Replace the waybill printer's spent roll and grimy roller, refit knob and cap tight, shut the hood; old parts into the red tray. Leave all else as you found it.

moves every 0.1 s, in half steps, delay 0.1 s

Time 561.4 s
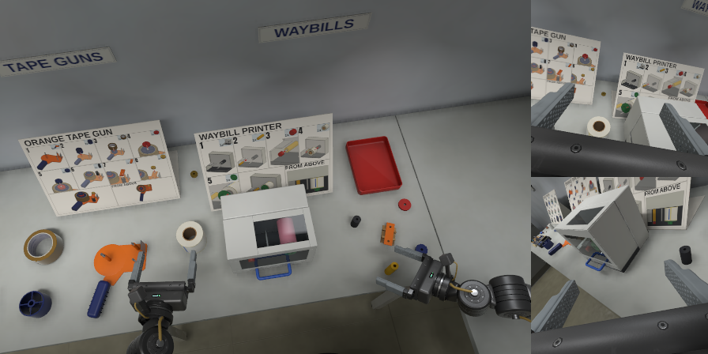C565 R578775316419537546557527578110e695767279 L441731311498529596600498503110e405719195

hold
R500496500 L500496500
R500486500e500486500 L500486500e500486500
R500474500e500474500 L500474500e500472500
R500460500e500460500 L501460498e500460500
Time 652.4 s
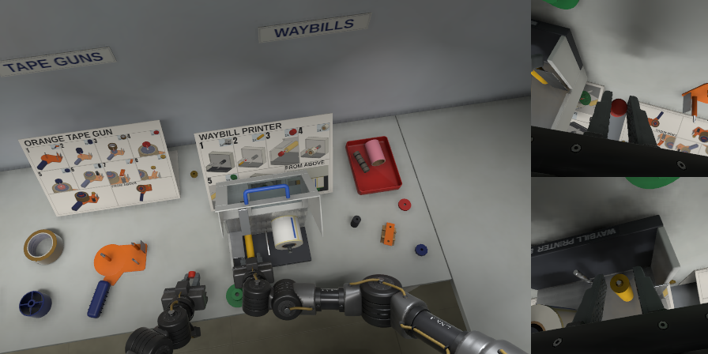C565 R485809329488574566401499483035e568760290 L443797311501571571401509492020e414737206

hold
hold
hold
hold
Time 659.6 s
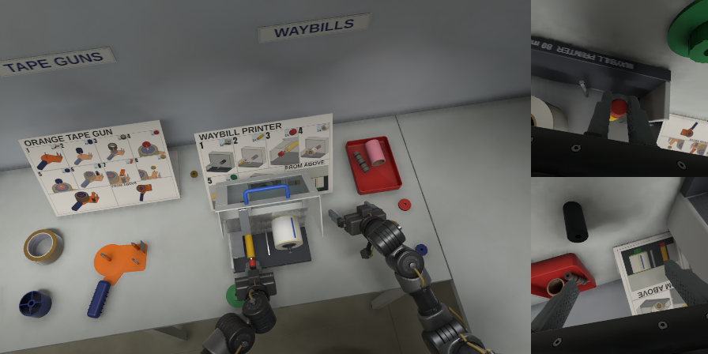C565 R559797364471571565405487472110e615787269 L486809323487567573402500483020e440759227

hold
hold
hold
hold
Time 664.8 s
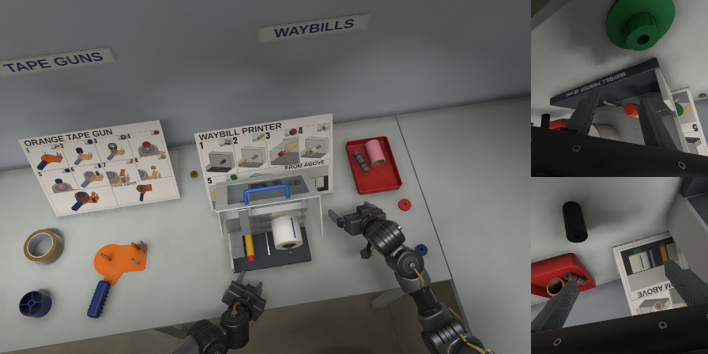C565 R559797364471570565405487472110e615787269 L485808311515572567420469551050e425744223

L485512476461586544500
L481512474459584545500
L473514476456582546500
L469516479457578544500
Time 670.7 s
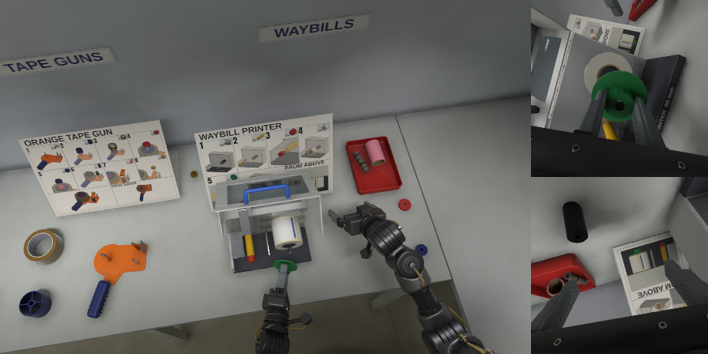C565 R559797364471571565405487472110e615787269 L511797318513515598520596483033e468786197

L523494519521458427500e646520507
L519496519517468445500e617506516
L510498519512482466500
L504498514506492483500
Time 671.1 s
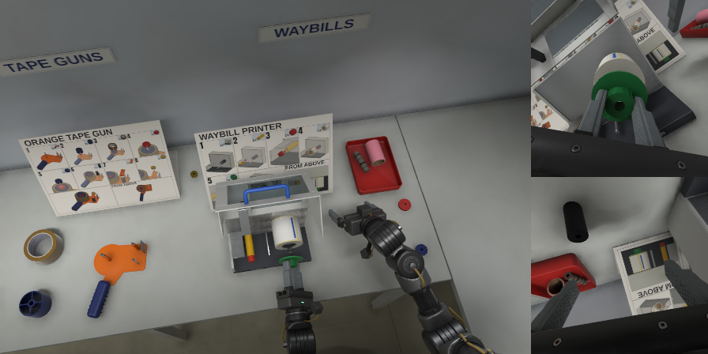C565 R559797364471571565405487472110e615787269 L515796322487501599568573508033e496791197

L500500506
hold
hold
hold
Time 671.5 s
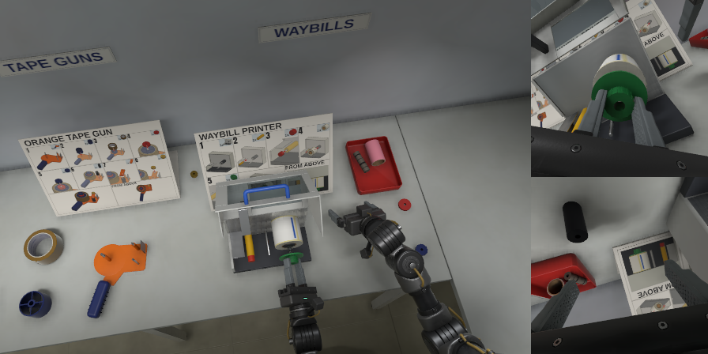C565 R559797364471571565405487472110e615787269 L515796324483499599573567513033e500790199

hold
L499500502
L498500506
L499500510
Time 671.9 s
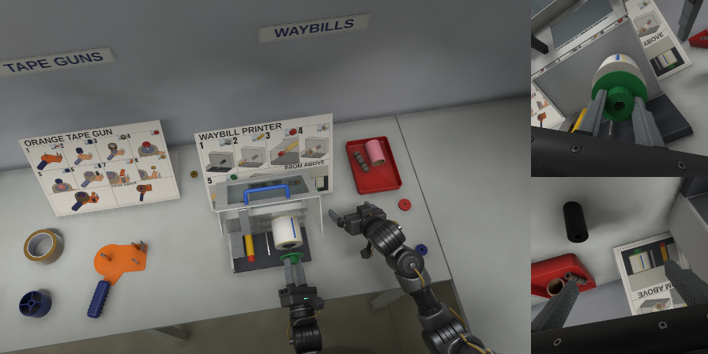C565 R559797364471571565405487472110e615787269 L515796324484499599573568513033e500790199

L497500514
L496498518
L498498518
L499500515
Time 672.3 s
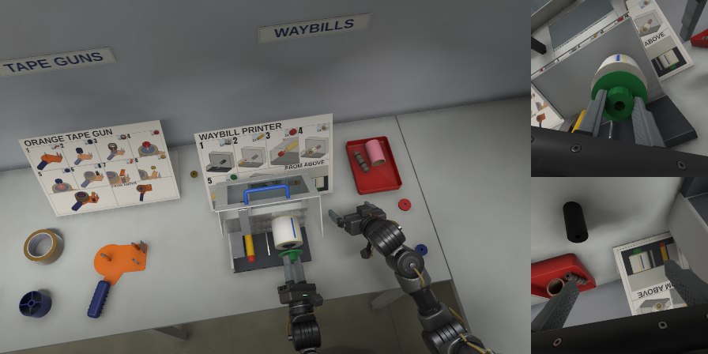C565 R559797364471571565405487472110e615787269 L515796326483499599573568513033e500790202

L498500512
L499500508
L498500506
L499500502
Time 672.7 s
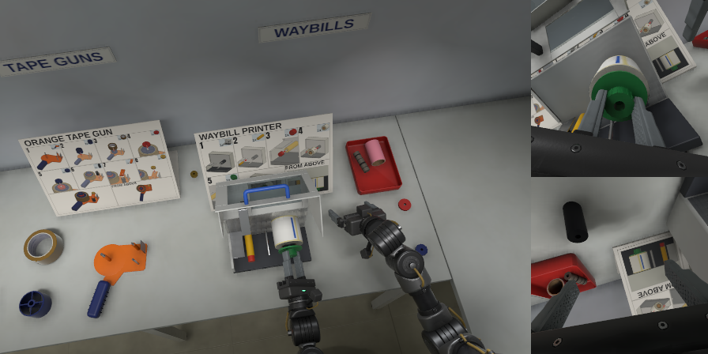C565 R559797364471571565405487472110e615787269 L514796329484499599573568513033e500790204

hold
hold
L499500504
L497500508498500506500
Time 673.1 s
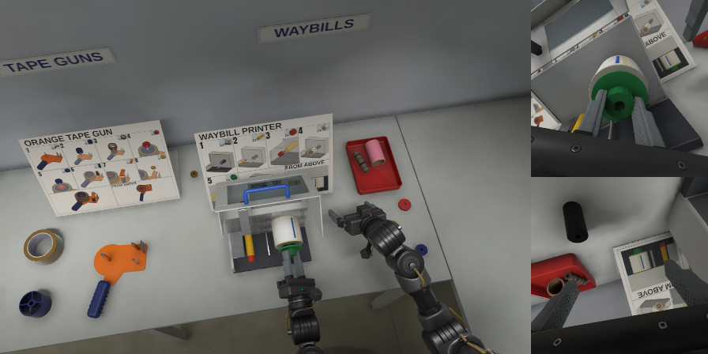C565 R559797364471571565405487472110e615787269 L514796329484499599573568513033e501790204

L500500506494500530500
L501500504488498559500
L501500504483498591500e468494525
L501500504479500614500
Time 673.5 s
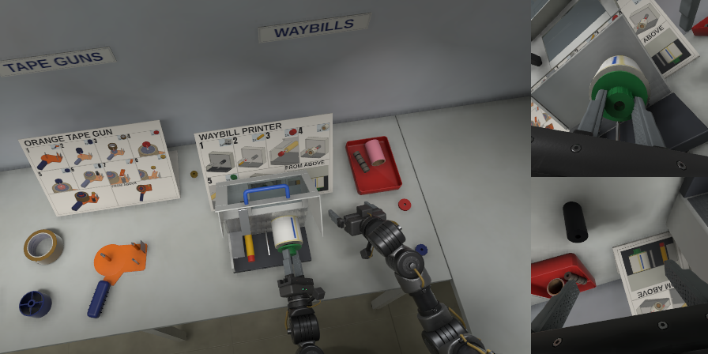C565 R559797364471570565405487472110e615787269 L514796330483500599558581510033e499789206

L501500504480500624500
L501502504479500626500e463488534
L501502504477500626500
L501502504479500626500e464486536
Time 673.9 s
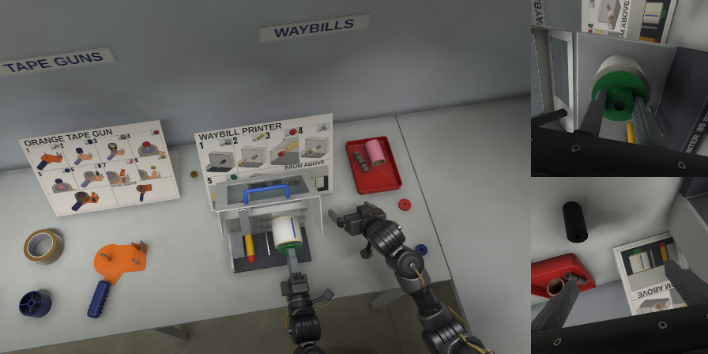C565 R559797364471570565405487472110e615787269 L514796330483500599480598497033e491788211

L501502504479500626500
L501502504477500626500e470482536
L501502504477500626500
L501502504478500628500
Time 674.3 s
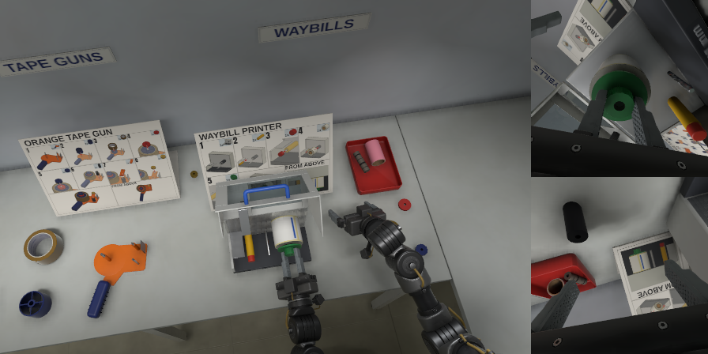C565 R559797364471570565405487472110e615787269 L514796330483500599413546485033e485785218

L501502504477500626500e479482537
L501502504479500626500
L501502504479500626500e482478538
L501502504479500626500
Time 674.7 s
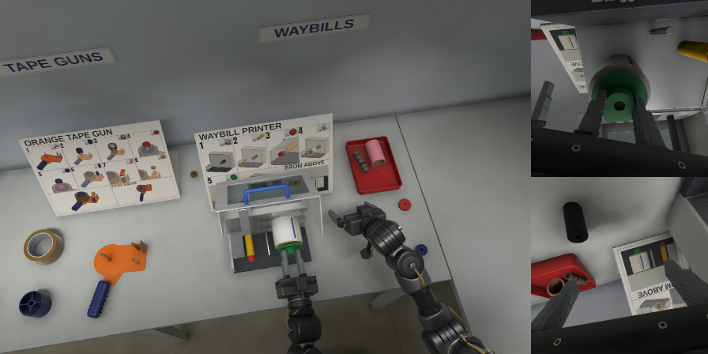C565 R559797364471571565405487472110e615787269 L514796330483500599410460485033e480781224

L501502504478500628500
L501502504479500626500
L501502504479500626500e499496508
L501502504478500628500e502500501
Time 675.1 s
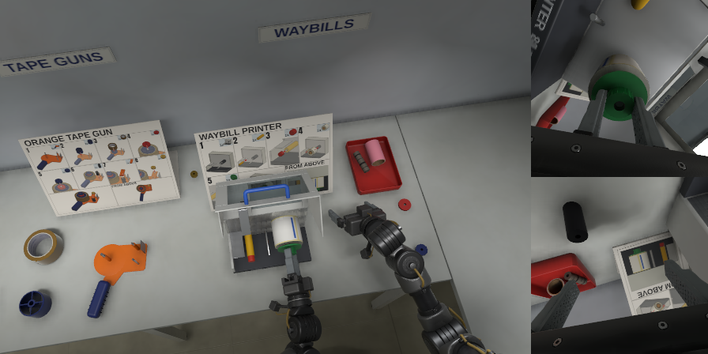C565 R559797364471570565405487472110e615787269 L514796330484500599474404496033e477777230

L501502504479500626500e502500501
L501502504480500624500e503500499
L501502503481500608500
L501502503487500585500e501500503
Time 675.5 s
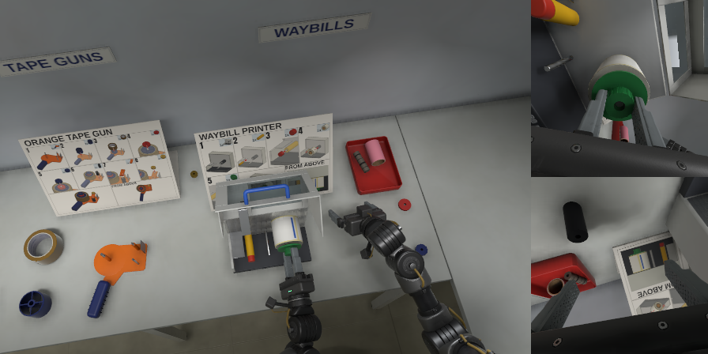C565 R559797364471570565405487472110e615787269 L514796330483500599557419510033e477778230

L501502503493500550500
hold
hold
hold
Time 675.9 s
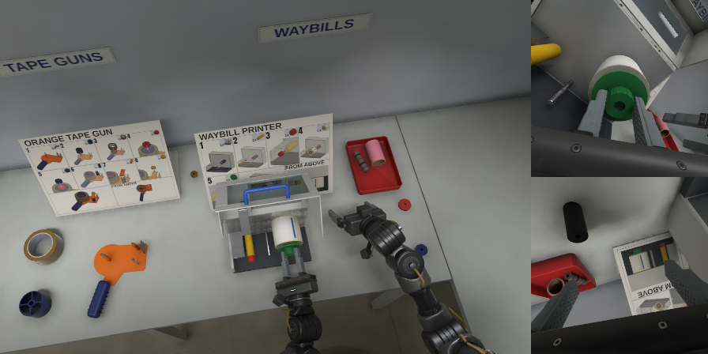C565 R559797364471570565405487472110e615787269 L514796330483500599584448514033e477778231

L501502503499500502512
L502502501499500496500
L502502501504500472500
L501500498510500440500
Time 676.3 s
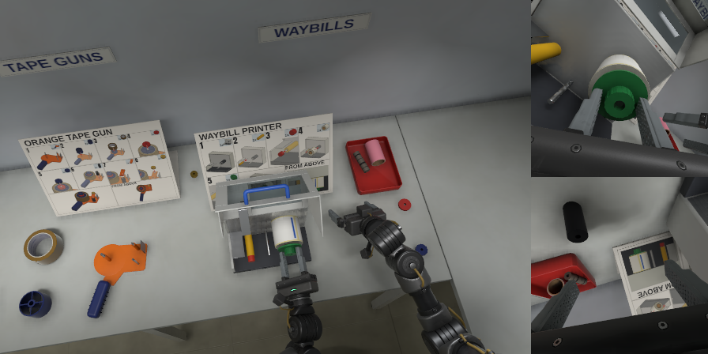C565 R559797364471571565405487472110e615787269 L514796331483500599582445515045e478778231

L499500497517500410500
L499500497520500388500
L500500500521500378500e514516471
L500500500522500376500
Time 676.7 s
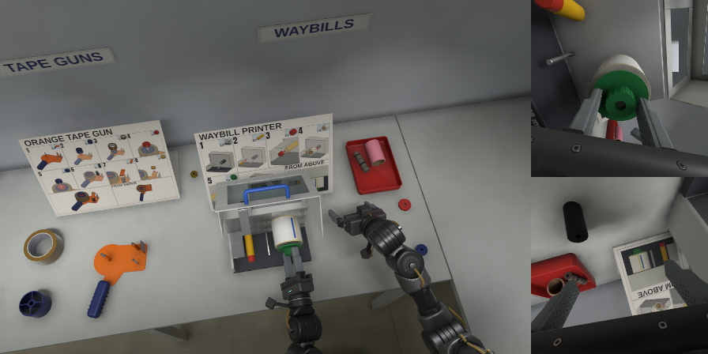C565 R559797364471571565405487472110e615787269 L514796330483500599531405506045e480781226

L500498500523500374500
L501500498521502374500
L501498498520502376500e521514469
L501500498520500378500
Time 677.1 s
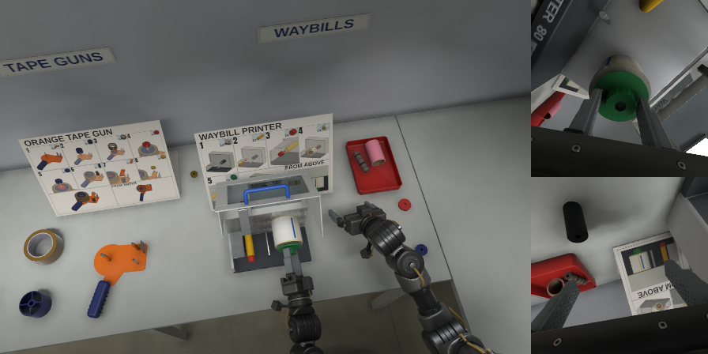C565 R559797364471571565405487472110e615787269 L514796330483500599446416491045e484784219

L500500500520500376500
L500500500523500374500e530514470
L500498500523500374500
L500498500521500374500
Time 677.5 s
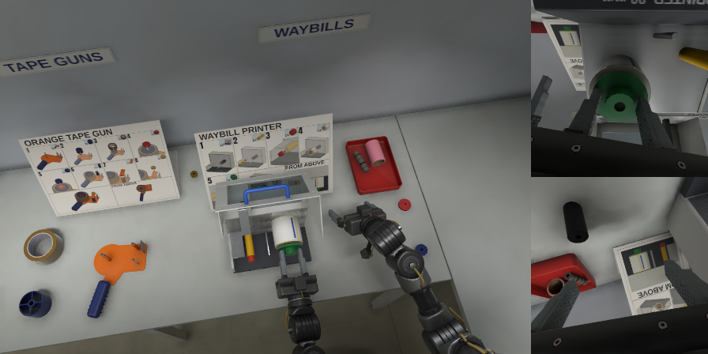C565 R559797364471571565405487472110e615787269 L514796330483500599402489483045e490787213

L500500500520500376500
L501500498520500376500e536508475
L501500498522500376500
L500500500522500376500
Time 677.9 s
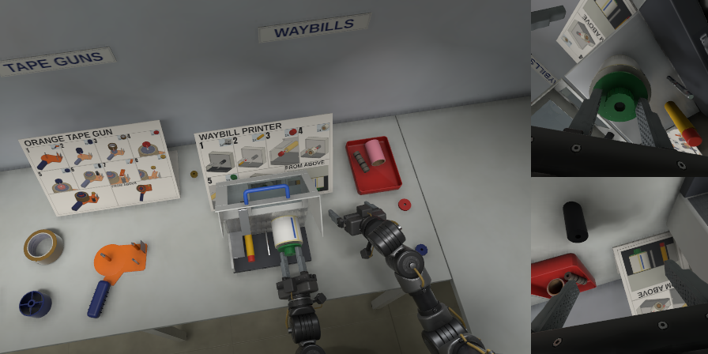C565 R559797364471571565405487472110e615787269 L514796330483500599430570488045e498789207

L500500500523500374500
L500500500521502374500e543500479
L499500497522502376500e531500485
L498500499521500380500e517500493
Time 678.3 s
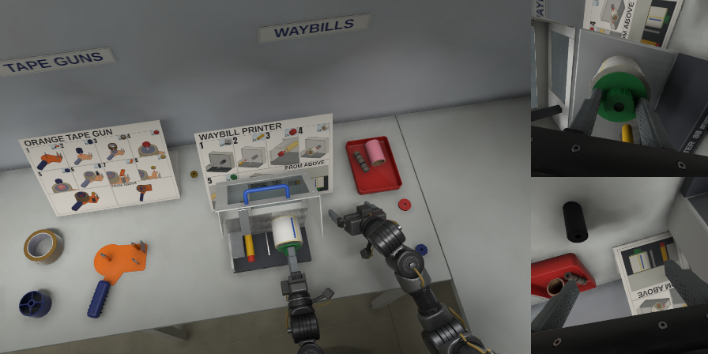C565 R559797364471570565405487472110e615787269 L514796331484500599511599502045e507790202

L500500500517500396500e504500499
L500500500514500418460e497500501
L500500500508500452460
L500500500502500482460
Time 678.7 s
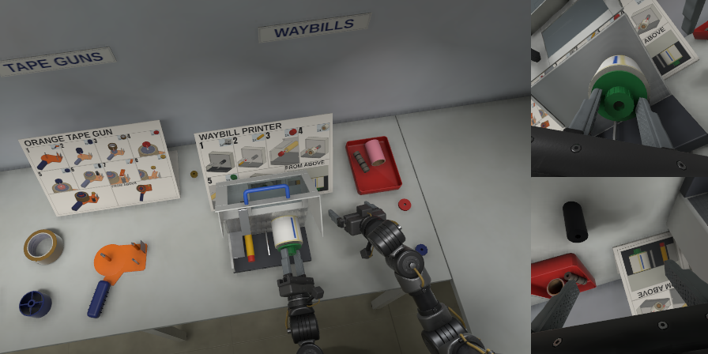C565 R559797364471571565405487472110e615787269 L514796330483500599570570512043e509790202

L500498500501500498464
hold
hold
L500500500498500506500
L500500500494500530500
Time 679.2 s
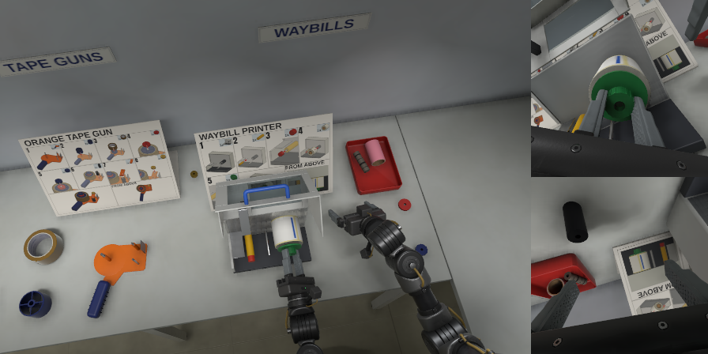C565 R559797364471571565405487472110e615787269 L514796330483500599573568512031e509790202

L502500501490500560500e471500511
L502500501485500590500
L502500501480500612500
L502500501478500624500
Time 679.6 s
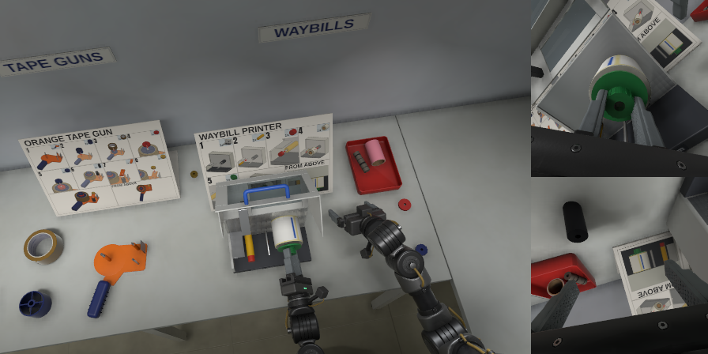C565 R559797364471571565405487472110e615787269 L514796330483500599543590508031e505790203

L502500501479500626500e450496527
L502500501478500624500
L502500501478500624500
L502502501477500626500e460488530
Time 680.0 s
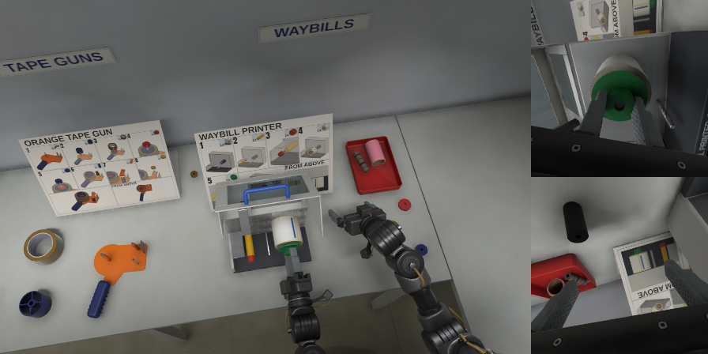C565 R559797364471571565405487472110e615787269 L514796331483500599459591493031e496789208

L502502501477500626500
L502502501478500624500
L502502501477500626500e467486533
L502502501477500626500
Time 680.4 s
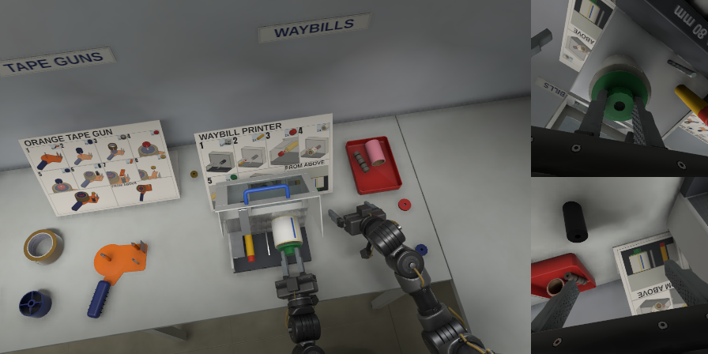C565 R559797364471571565405487472110e615787269 L514796331483500599404524484031e488787214

L502502501478500624500
L502502501478500624500e475482534
L502502501478500624500
L502502501479500626500
